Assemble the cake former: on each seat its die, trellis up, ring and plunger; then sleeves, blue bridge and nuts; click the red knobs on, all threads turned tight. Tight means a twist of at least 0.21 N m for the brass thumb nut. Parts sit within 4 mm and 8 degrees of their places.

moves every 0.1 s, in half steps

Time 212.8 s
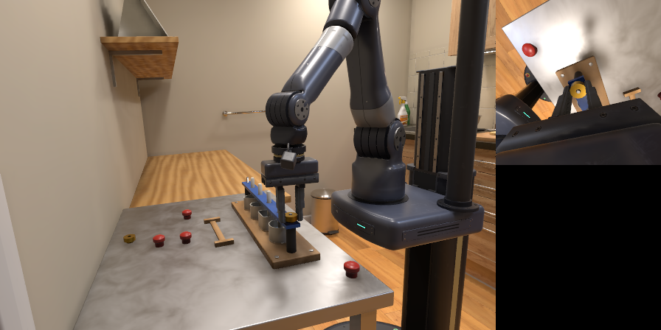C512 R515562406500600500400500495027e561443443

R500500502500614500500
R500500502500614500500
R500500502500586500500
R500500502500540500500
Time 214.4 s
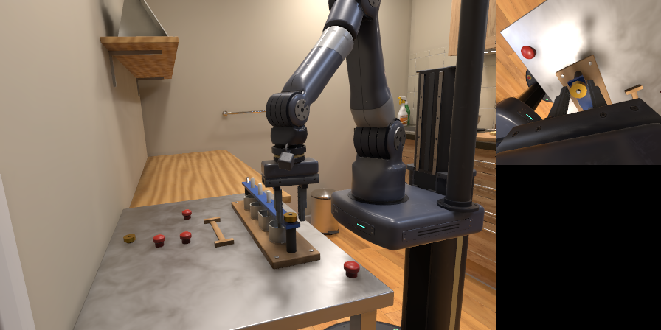C512 R515562406500600500402500479037e561444443

R500498502500386500500
R500498502500388500500
R500498502500388500500
R500500500500388500500
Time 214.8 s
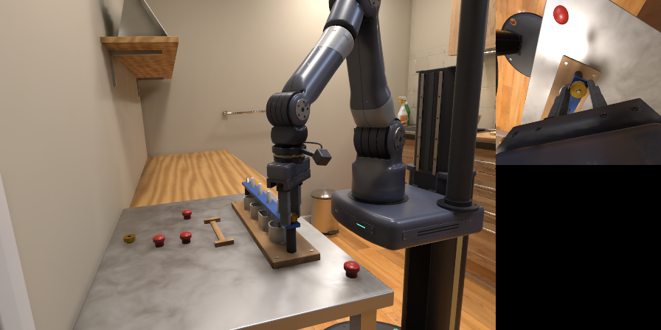C512 R515562406500600500452500412037e561443443

R500500500500388500500
R500500502500386500500
R500498502500384500500
R500498502500388500500
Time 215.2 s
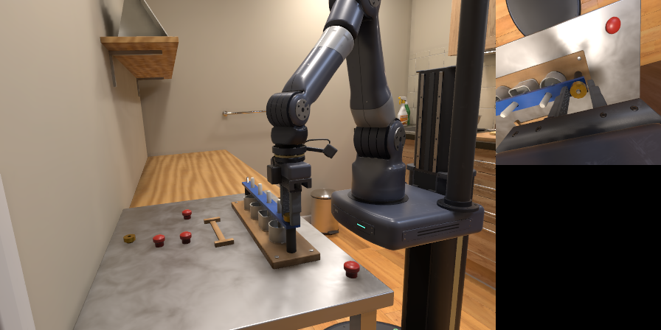C512 R515562406500600500535500406037e561443443

R500498502500388500500
R500500502500386500500
R500500502500386500500
R500500502500386500500
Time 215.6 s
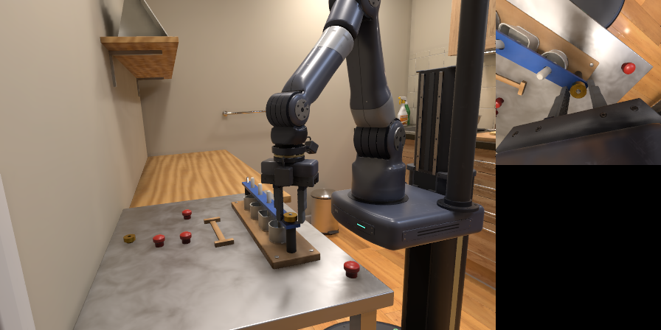C512 R515562406500600500589500455037e561443444

R500498502500386500500
R500498502500386500500
R500500502500386500500
R500500502500386502500
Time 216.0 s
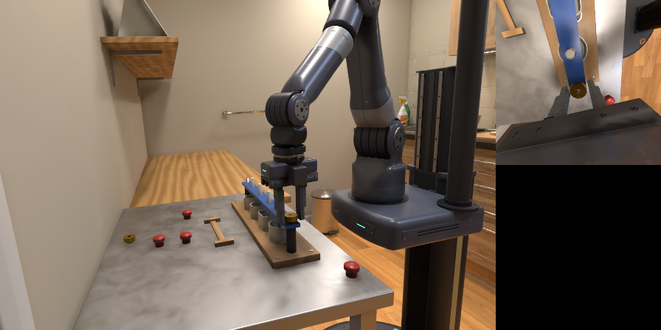C512 R515562406500600500588500548037e561443444

R500498502500394502500
R500498502500434500500
hold
hold
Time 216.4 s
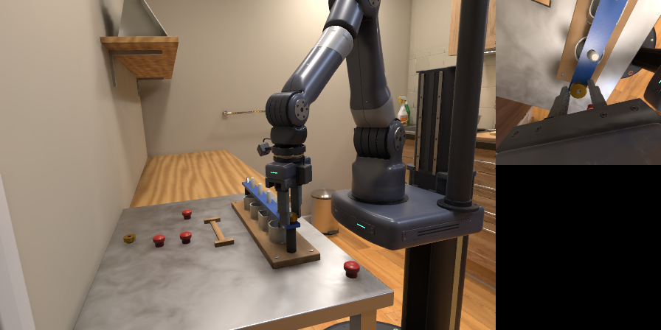C512 R515562406500600500562500578037e561443443

R500500502500500500500
hold
R500498502500500500478
hold
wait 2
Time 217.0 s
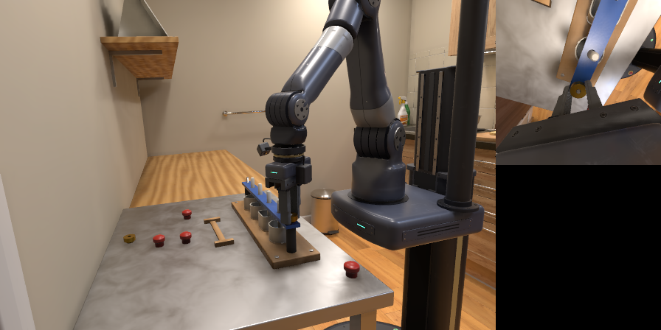C512 R515562406500600500562500578027e561443443

R500500502500508500500
R500500502500544500500
R500500502500584500500
R500500502500602500500
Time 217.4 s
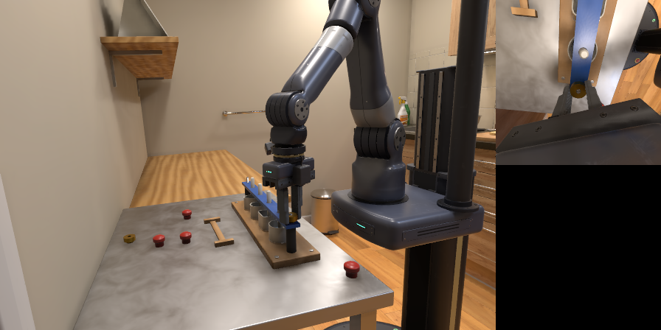C512 R515562406500600500584500555027e561443443

R500500502500608500500
R500500502500608500500
R500500502500606500500
R500500502500606500500
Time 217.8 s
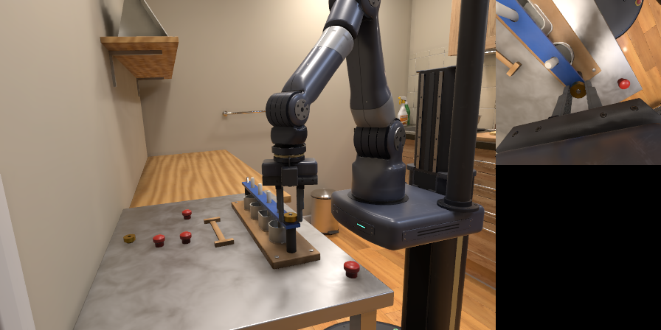C512 R515562406500600500599500487027e561443443

R500500502500608500500
R500500502500606500500
R500500502500606500500
R500500502500606500500
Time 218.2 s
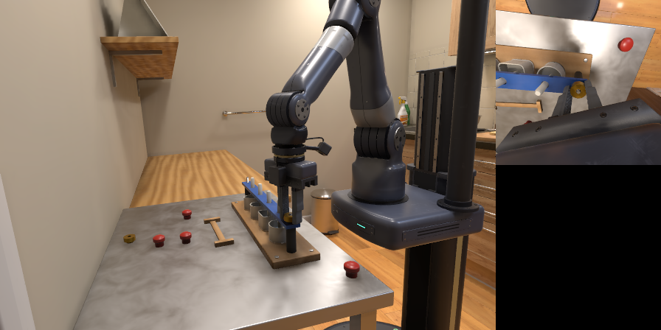C512 R515562406500600500552500414027e561443443

R500500502500608500500
R500500502500606500500
R500500502500606500500
R500500502500604500500
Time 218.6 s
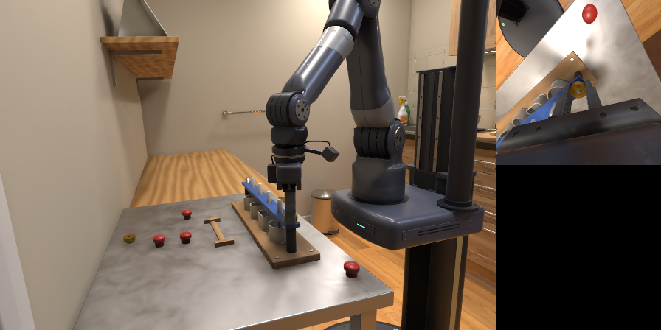C512 R515562406500600500474500403027e561443443

R500500502500608500500
R500500502500606500500
R500500502500606500500
R500500502500608500500
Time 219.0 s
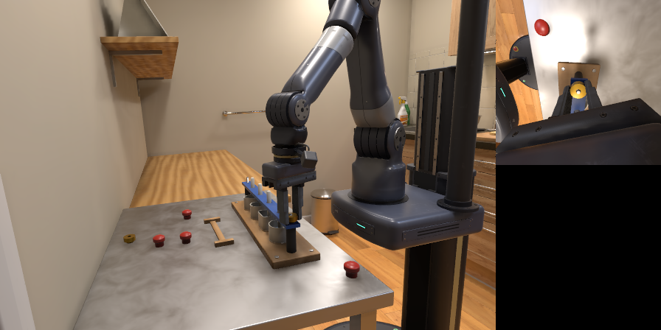C512 R515562406500600500412500452027e561444443

R500500502500600500500
R500500502500564500500
hold
hold
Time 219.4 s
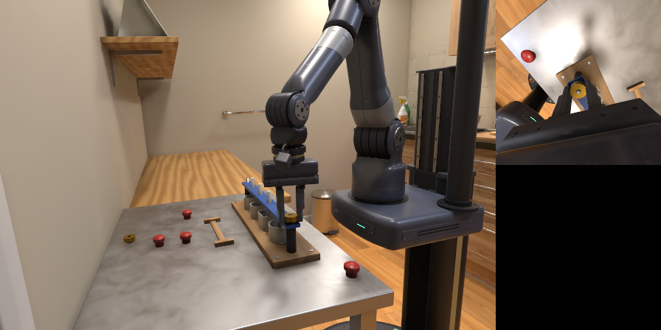C512 R515562406500600500400500496027e561444443

hold
R500500502500502500511
hold
hold
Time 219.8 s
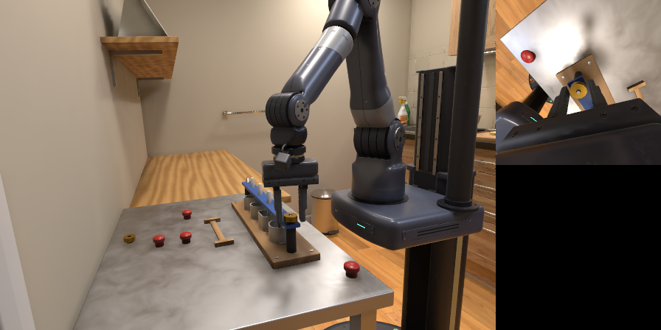C512 R515562406500600500400500497038e561444443

hold
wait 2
R500484502
R498466502
R493448506500496500500
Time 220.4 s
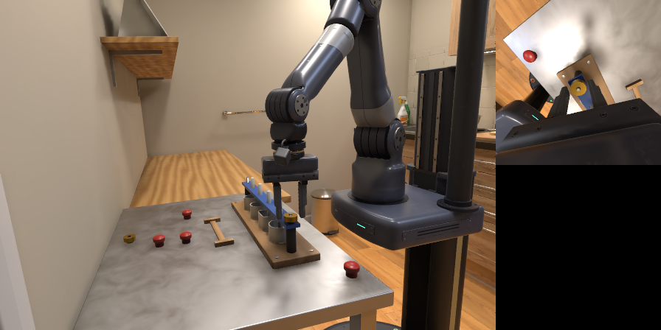C512 R515559406500600500400500497038e562443445

R481440508500490500500
R454458516502476502500
R428486526504458501506
R403512534506444501500
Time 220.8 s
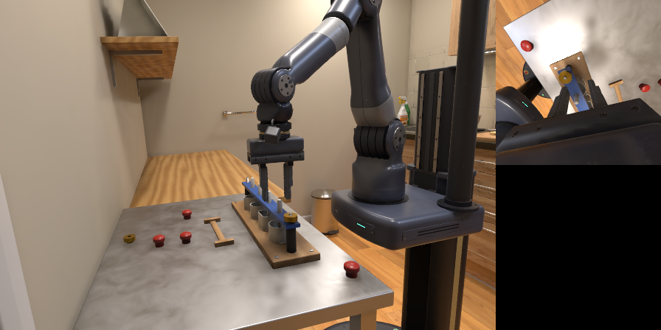C512 R508550408500600501401500484038e562442447

R387524537507438503500
R385530538505436505500
R385530538505434505500
R383532538505434505500
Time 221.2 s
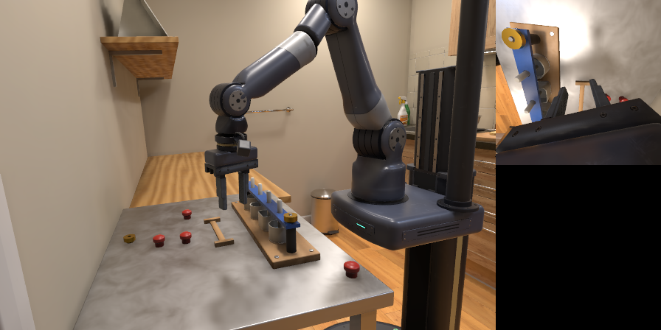C512 R481556417496600505423500436044e545450444

R383532538504436507500
R383532538504434509500
R387530535504434509500
R385530534502434508500
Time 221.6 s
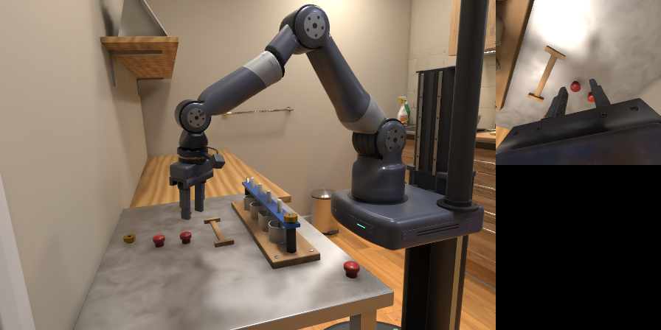C512 R459562425490599505457500410044e530460445

R383530536502434508500
R385530536500434508500
R387530533500436508500
R390528532498438509500
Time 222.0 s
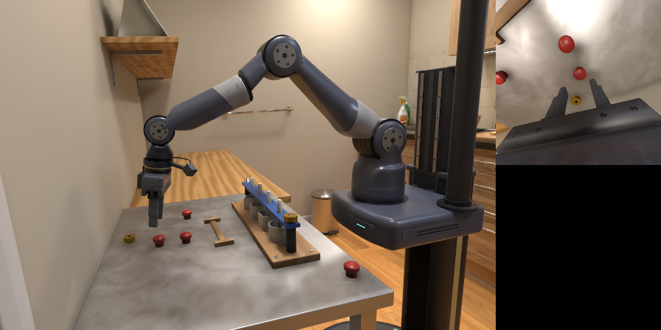C512 R430570434484599498512500401044e514475449

R400526528498442509500
R425520521497456507500
R454512512499472504500
R479504505499486504500
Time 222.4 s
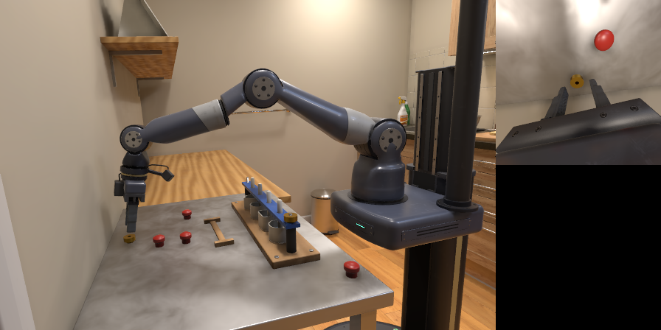C512 R414575439483598491544500410044e504492453

R494500501
hold
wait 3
R502498500
R502496498
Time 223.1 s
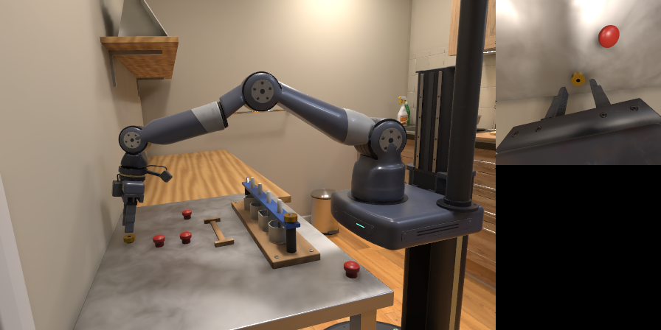C512 R413575439482598490546500411044e504492454

hold
hold
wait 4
R502510502
R502520502
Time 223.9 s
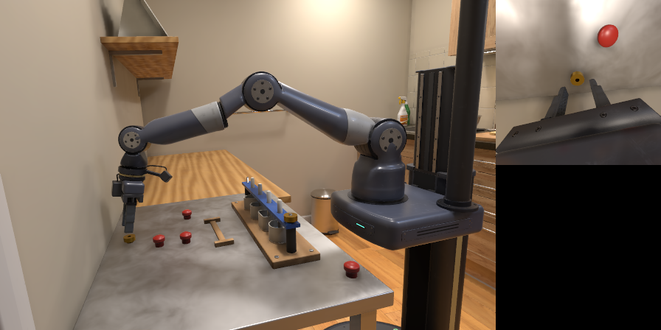C512 R413575438482598490546500411044e504493453

R502530502
R500532502
R502526502
R502514502
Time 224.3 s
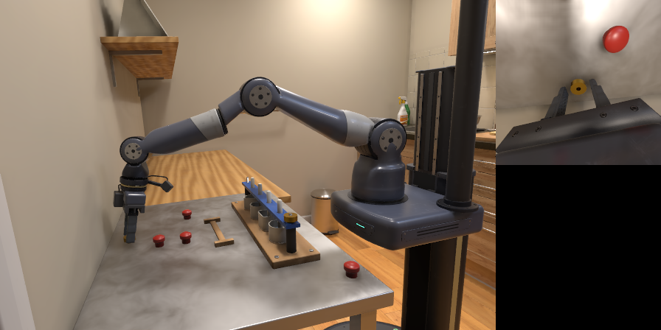C512 R413582439482598490546500411044e502496453

R502504500500500500500
hold
hold
R500498502500500500460
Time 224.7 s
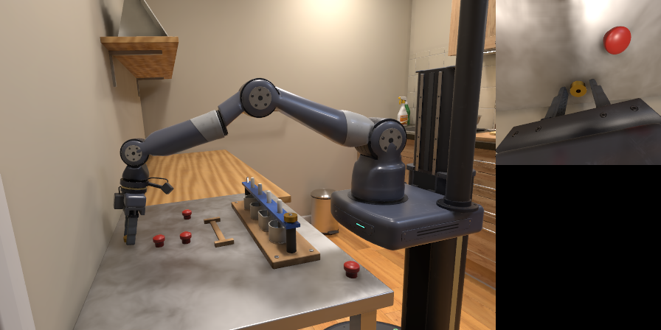C512 R413583438482598490546500411044e502496453

R500498502500500500460
R502498502500500500461
hold
hold
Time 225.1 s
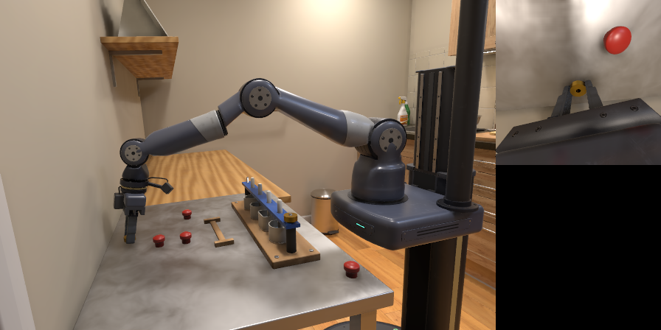C512 R413583439482598491546500411028e502496453

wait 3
R502484502
R505470503500498500500
R517454511500490500500
R533444521500476500500
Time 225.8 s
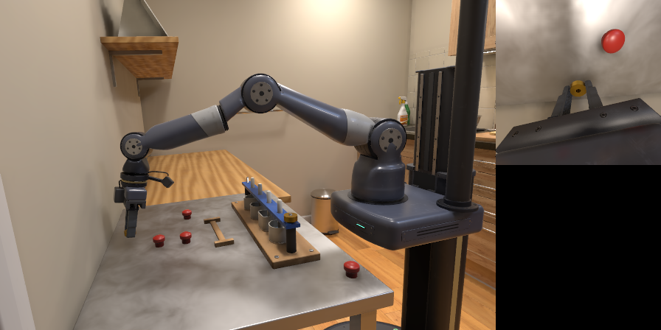C512 R414578439482598490548500413028e504492454

R558448538500458500500
R578460555500442500500
R590470562500432500500
R599472566500426498500
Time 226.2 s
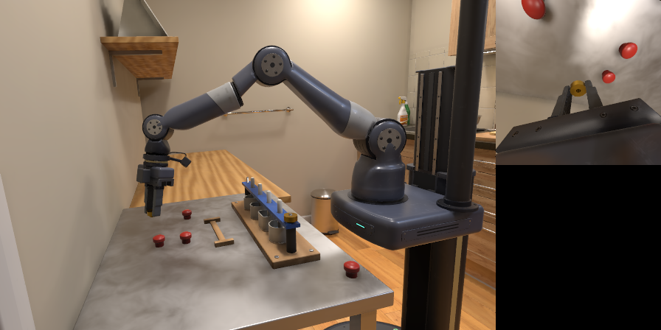C512 R427569448486598485574500433028e513474461

R601472568500424498500
R599472568502424498500
R599474566502426500500
R599474568500426500500
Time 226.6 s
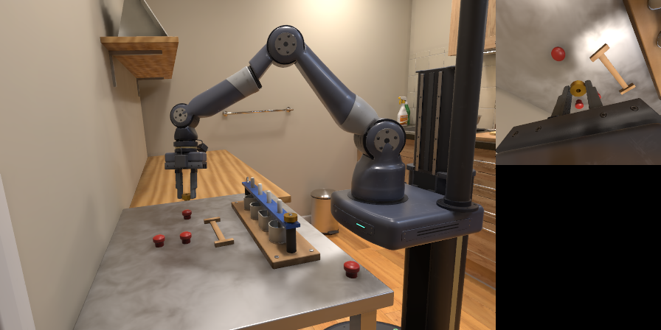C512 R448564462497598480599500483028e524462469

R600474572500426498500
R600474572502426498500
R599474568502426498500
R600472570502426500500
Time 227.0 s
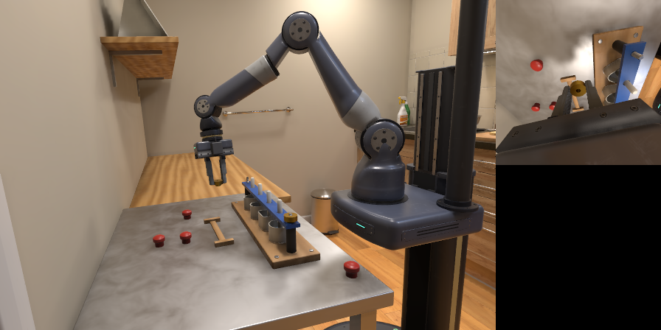C512 R473558478509598481589500545028e536453475

R593474568500430500500
R586478563500434498500
R564484547502450498500
R540488532502468498500
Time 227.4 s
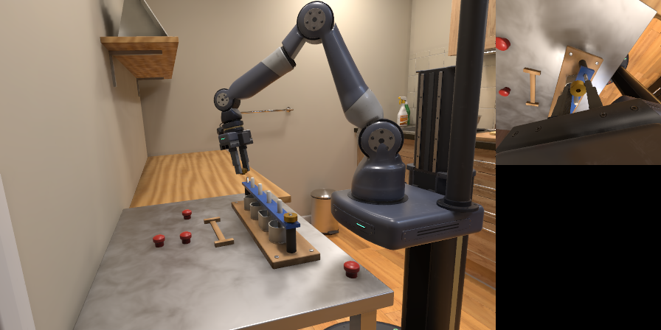C512 R491553490516598487560500580028e547447477

R518492517502484500500
R505498505
hold
hold
hold
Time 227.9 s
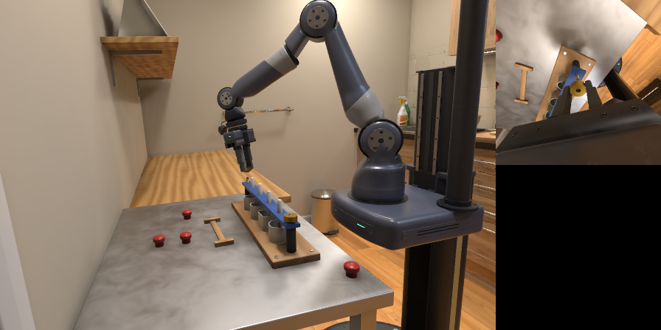C512 R493552493517598489554500584028e548446477

hold
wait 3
R502508500
R502518500
R502522502
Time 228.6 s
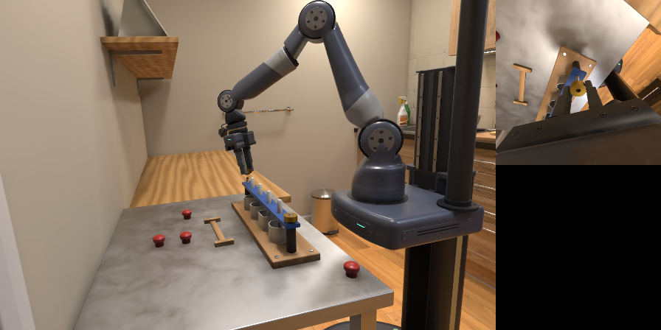C512 R493555492518598489554500584028e547447478

R500520502
R500516500
R502512500
hold
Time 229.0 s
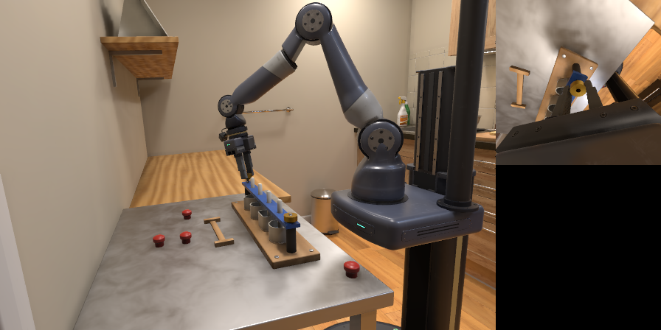C512 R493558493517598489554500584028e545448478

R502500500500500498500
hold
hold
R500502500
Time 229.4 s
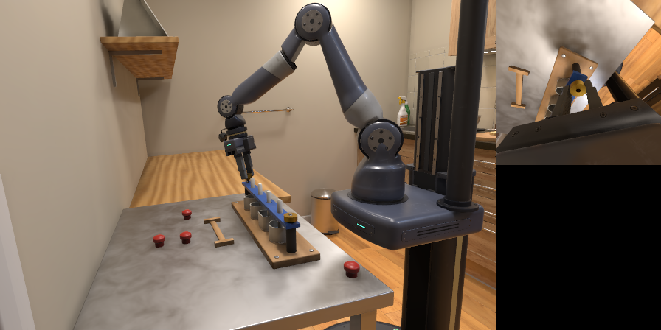C512 R493558492518598489554499584028e545448478

R500506502
R500508502
R502506500
hold
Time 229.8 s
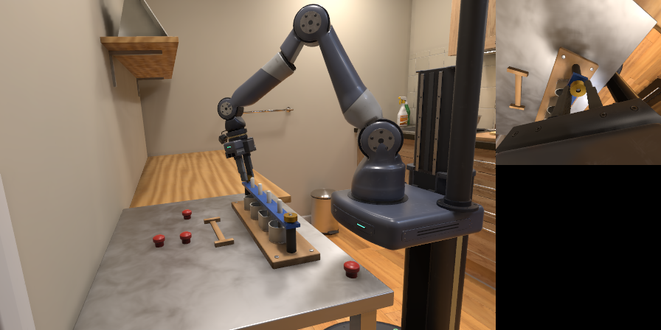C512 R493560492518598489554499584028e544449479

R500500500
hold
hold
R500500502500500500511
hold
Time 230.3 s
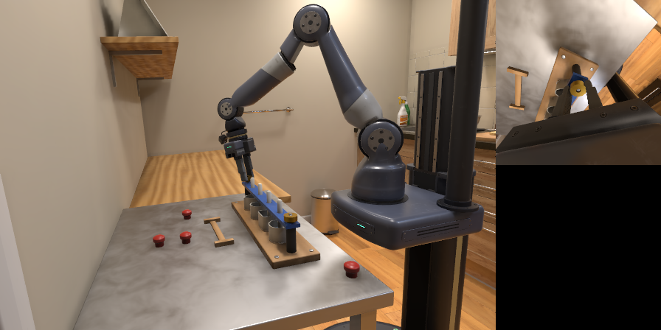C512 R493560493518598489554499584028e544449479

hold
R502498500
R502500500504500507500
R500500500510500516500
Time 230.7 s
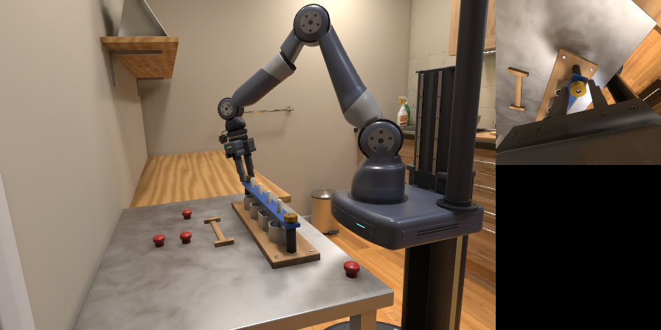C512 R493560493516598490554500584039e545448478

R500500500513500522500
R500500500513500524500
R500500500510500518500
R500500500506500509500
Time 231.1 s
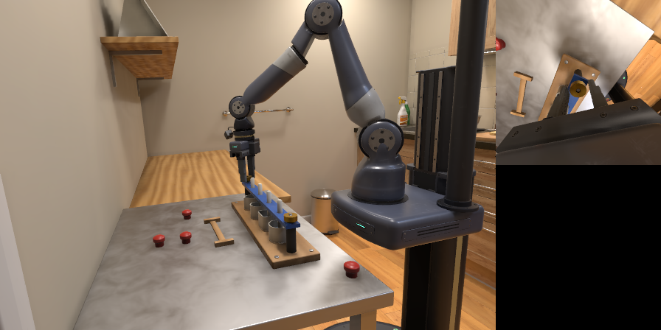C512 R493561493501600499554500584039e551445475

hold
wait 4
R502500502
hold
hold
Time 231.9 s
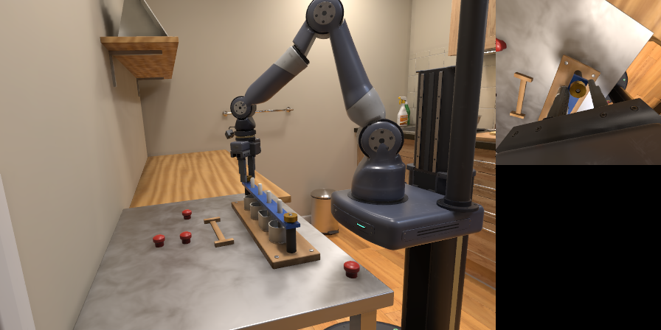C512 R493561493500600500554500584039e552445475

R500500500
hold
R500500500500500500476
hold
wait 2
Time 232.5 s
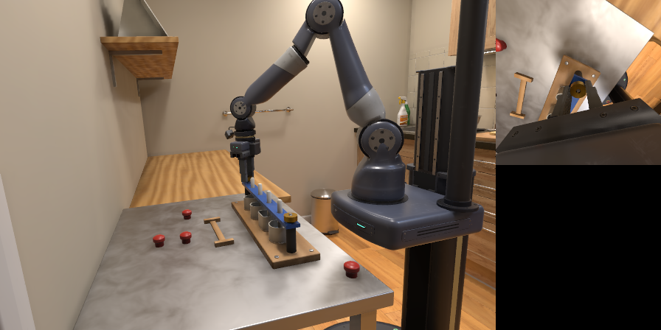C512 R493561493500600500554500584028e551445475

R502498502500508500500
R502498502500546500500
R502500502500586500500
R502500502500606500500
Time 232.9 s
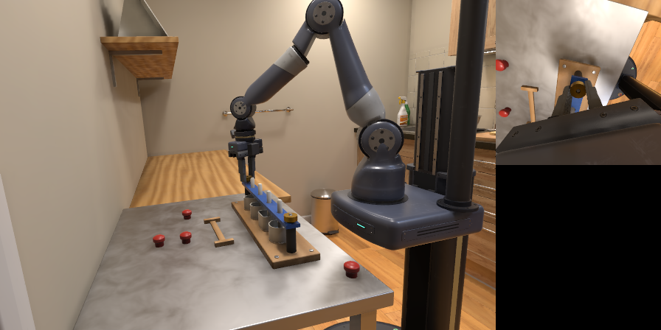C512 R493561493500600500579500561027e551445475

R502500502500608500500
R502498502500610500500
R502498500500610500500
R502498500500610500500
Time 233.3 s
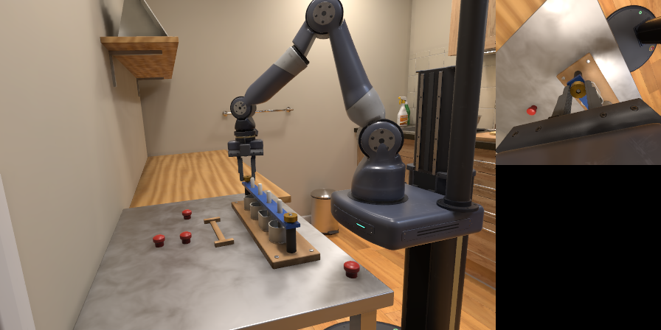C512 R493561493500600500599500484027e551445475

R502498502500610500500
R502498502500610500500
R502498502500608500500
R502498502500608500500
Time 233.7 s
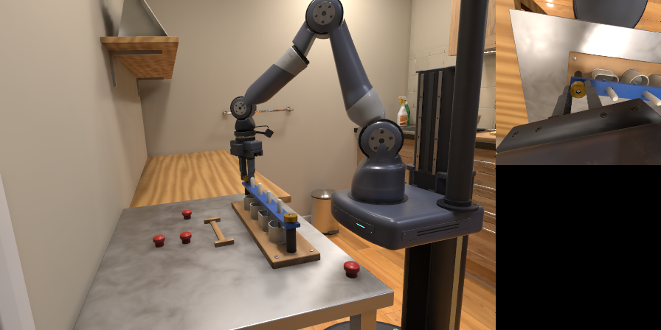C512 R493561493500600500563500422027e551445475

R502498502500608500500
R502500502500608500500
R502500502500608500500
R500500502500608500500
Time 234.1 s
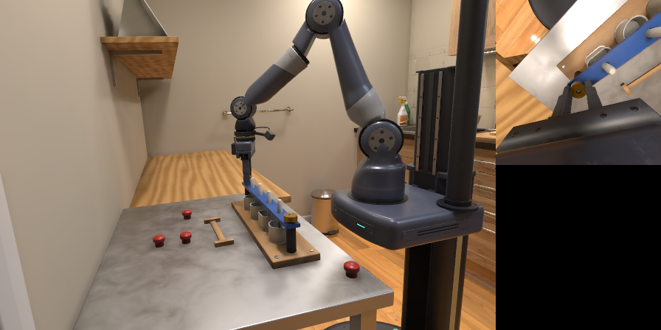C512 R493561493500600500486500401027e551445475

R500500502500610500500
R502498502500612500500
R502498502500610500500
R502498502500610500500
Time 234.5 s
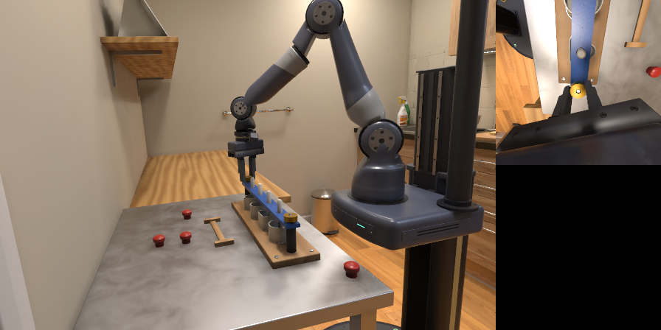C512 R493561493500600500412500452027e552445475

R502498502500610500500
R502498502500608500500
R502498502500610500500
R502498502500608500500
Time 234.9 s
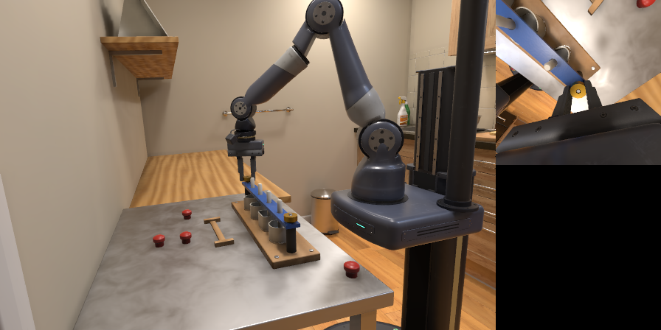C512 R493561493500600500405500533027e551445475

R502500502500608500500
R502500502500612500500
R502500502500610500500
R502498502500608500500
